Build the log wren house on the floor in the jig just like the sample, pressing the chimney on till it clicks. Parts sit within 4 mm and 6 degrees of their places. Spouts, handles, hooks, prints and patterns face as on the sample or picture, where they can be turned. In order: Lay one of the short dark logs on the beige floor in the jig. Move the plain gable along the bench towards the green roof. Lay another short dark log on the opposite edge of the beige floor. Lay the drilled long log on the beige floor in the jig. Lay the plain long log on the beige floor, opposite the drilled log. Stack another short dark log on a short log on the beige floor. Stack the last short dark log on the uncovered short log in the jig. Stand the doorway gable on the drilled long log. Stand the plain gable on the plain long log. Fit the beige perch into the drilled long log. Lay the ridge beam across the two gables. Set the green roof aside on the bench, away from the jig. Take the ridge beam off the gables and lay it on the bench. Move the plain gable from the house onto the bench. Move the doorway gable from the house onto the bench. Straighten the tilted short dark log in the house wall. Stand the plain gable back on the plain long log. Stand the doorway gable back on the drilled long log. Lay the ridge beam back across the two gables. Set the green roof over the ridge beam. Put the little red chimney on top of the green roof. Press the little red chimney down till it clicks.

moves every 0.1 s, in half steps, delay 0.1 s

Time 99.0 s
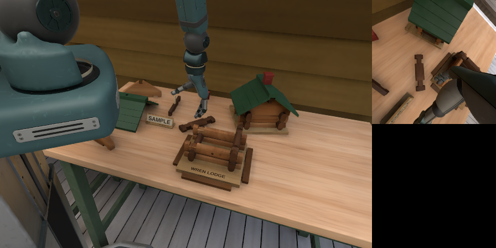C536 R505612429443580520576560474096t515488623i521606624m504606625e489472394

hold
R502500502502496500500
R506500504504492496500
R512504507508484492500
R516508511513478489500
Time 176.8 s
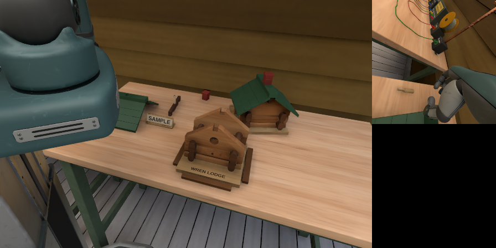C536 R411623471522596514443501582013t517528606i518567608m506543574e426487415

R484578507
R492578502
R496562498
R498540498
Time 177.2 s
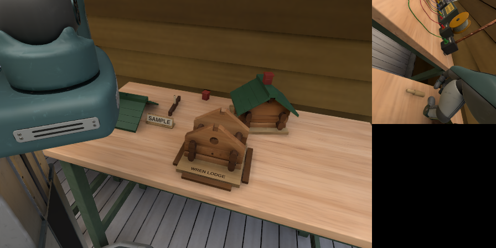C536 R409638472523596516440501580013t517528606i518567608m506543574e424501419

R500520498
hold
hold
hold
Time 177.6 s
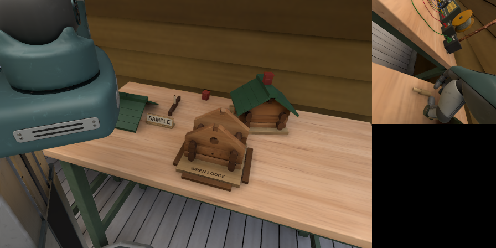C536 R409641472523596517440501580013t517528606i518567608m506543574e423504420

hold
R498506500502498500500
R498514500
R498522498502498498500
R498526498502498498500
R500522498
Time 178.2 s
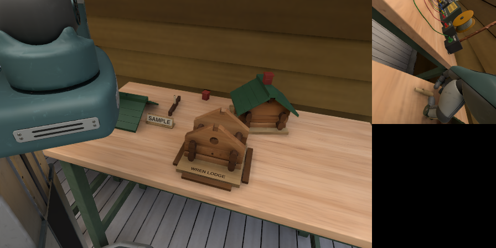C536 R408644472523596518439500579013t517528606i518567608m506543574e423508421

R500514500
R500506500500500500500
hold
hold
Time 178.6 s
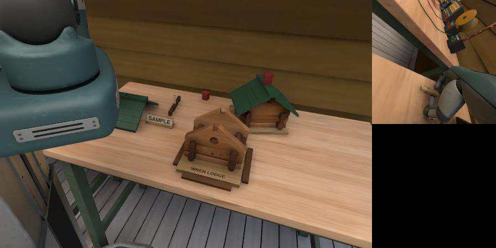C536 R408647472524595518439500579012t517528606i518567607m506543574e423510421

Rt500505500i500495500
hold
hold
Ri500496500
hold
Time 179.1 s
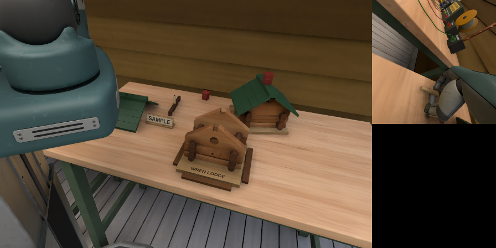C536 R408647472524595518439500579006t517532606i518563607m506543574e423510421

Rt500502500
Rt500499500
Rt501502499i501497499m500500497
Rt501501499
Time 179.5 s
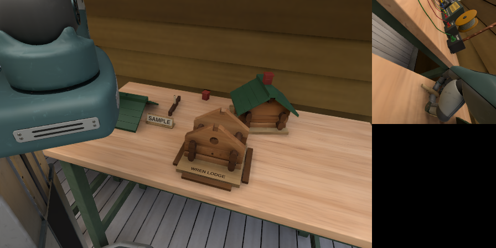C536 R408646472524595518439500579004t517533606i518560608m506543574e423510421

Rt500502499i500497499m500500497
Rt500502499i500497499m500500497
Rm500500497
Rm500500497
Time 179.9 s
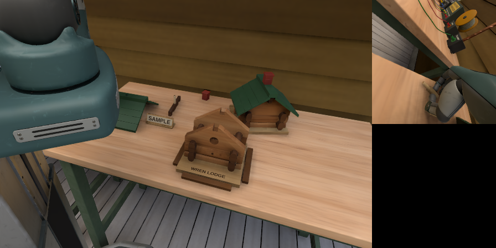C536 R408647472524595518439500579002t518534606i518558607m506543570e423510421

Rt500502500m500500497
Rt500501500m500501498
hold
Rm500500501
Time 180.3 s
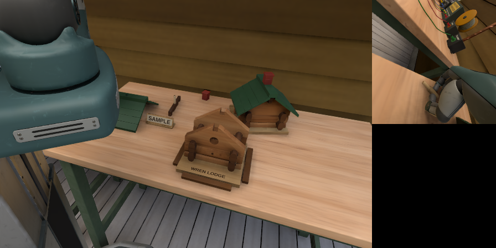C536 R408647472524595518439500579002t518534606i518558607m506544567e423510421

R500500498498502502500i500498500
R498498492496506506500i500499500m500500502
R497498486494514510500t499500500m500500502
R493500478489522516500m500500502
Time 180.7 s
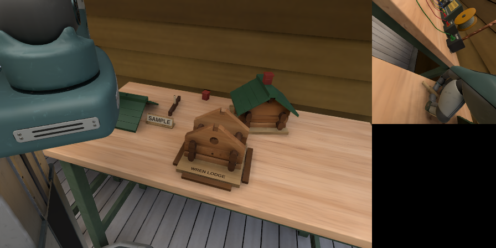C536 R408646470521597515443500582002t518534606i518558608m506544568e423509421

R491500474487526519500m500500502
R491500470489530522500m500500502
R491500470489530524500m500500502
R491500470491530524500m500500502
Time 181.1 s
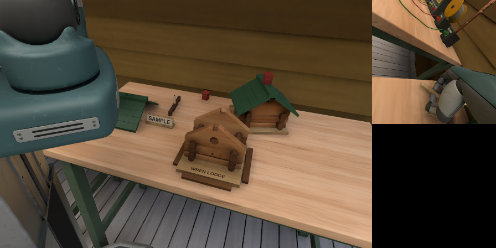C536 R406647465509599505458499591002t517534606i518558608m506544570e422508420

R491500472491530524500t500499500
R491500470493530524500
R493500476495530524500m500500501
R497502482495530524500t500501500
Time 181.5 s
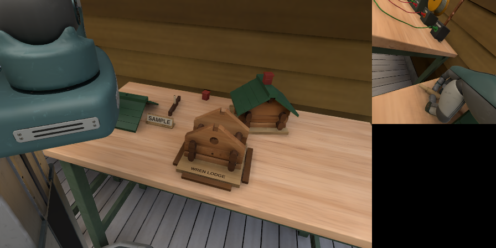C536 R403647459493600499479499598003t517533606i518558608m506543572e421507420

R498502490497530524500t501502500m500500499
R500502494497530524500i500498499
R500500498499526520500m500500498
R500500500499518516500i500499500
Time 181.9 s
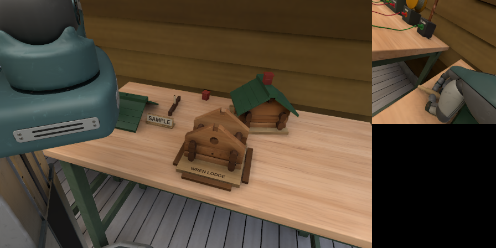C536 R402647457476597500501500600002t518534606i518558607m506543571e421509420

R500500498502510510500
Rm500500501
R502500500500500500500
Rt499500500
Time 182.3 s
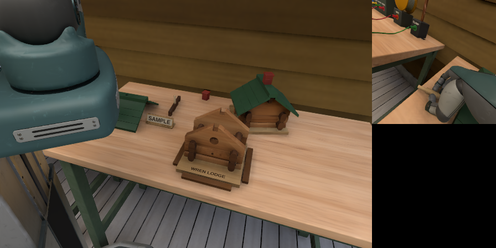C536 R402647457470595503507500600001t518534606i518558608m506543571e421510420

Rm500500501
Rt500502499i501498499
Rt500503499i500497499m500500498
Rm500500497
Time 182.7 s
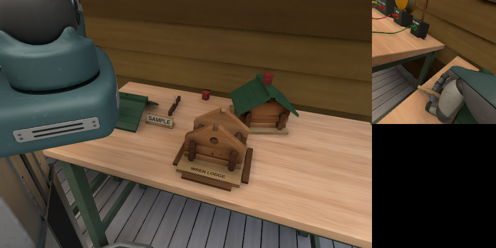C536 R402647457471596502507500600001t517534606i519557608m506543571e421510420

Rt500503499i500497499m500500497
Rm500500497
Rt500504499
Rm500501498
R500496500
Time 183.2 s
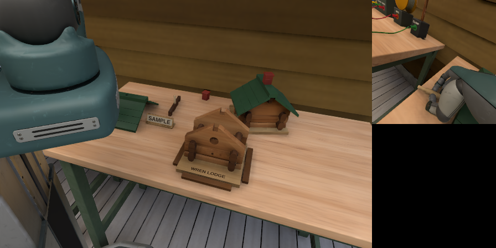C536 R402647457471596502507500600001t517535606i518557608m506544567e421509420

R500486500
R502468500
R506450500500502500500
R514430503498504500500
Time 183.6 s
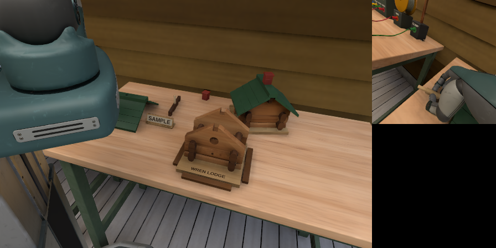C536 R403642457471596502507500600001t517535607i518557608m506544566e421506420

R528416507498508500500
R544410510498512500500i501496498m500500499
R556412512496514500500t501504498m500500498
R569424515496518500500t501505497i501495497
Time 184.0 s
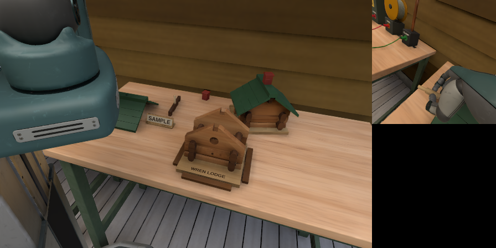C536 R409625459470595503514501599001t517535607i519557608m506544565e426490416

R583442516494522502500i501494497m500501498
R597462514494526502500t500506497
R608476513492530502500t500507497i501493496
R614484509492532504500t500504498i501495497
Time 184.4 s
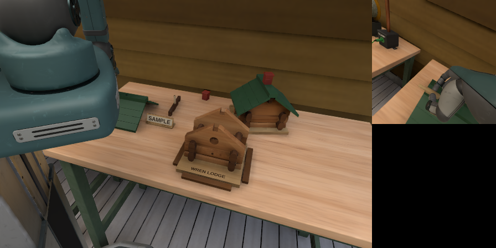C536 R427614462470595504530505595001t518535606i518557608m506545563e437478412

R616486505492532504500t500505498i501494497
R616486499492532504500t500506497
R614484493494534506500t500507497i501493496
R613484485494536508500
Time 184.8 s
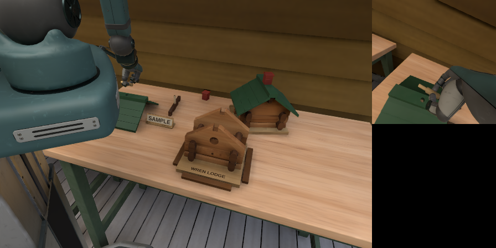C536 R450611462468595506551512585001t518535606i518557608m506545563e451474410

R611484479494536508500
R607484471494536508500
R604486463494536508500
R598484454494538510500
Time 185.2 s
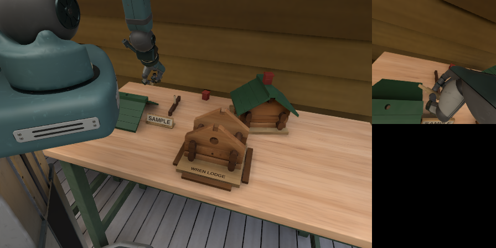C536 R471608458464593511570519568001t518535606i518557608m506545563e463471406

R594484448494538510500
R589484442494536510500
R583484434494536508500
R577484425496536508500
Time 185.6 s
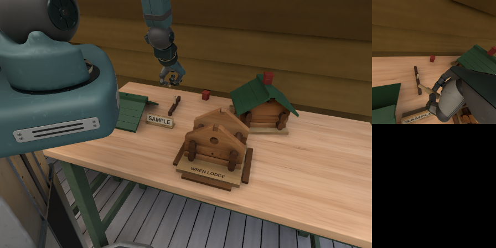C536 R489604447461591517584527546001t518535606i518557608m506545563e473466399

R574484419496538510500
R568482413496538510500
R562482407496538508500
R556482400496536508500
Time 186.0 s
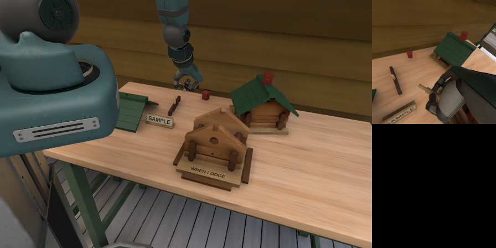C536 R504600429462589526592535518001t518535606i518557608m506545563e483460386

R551484398496536508500
R545484394496536508500
R541484392496534506500
R537484390496532506500
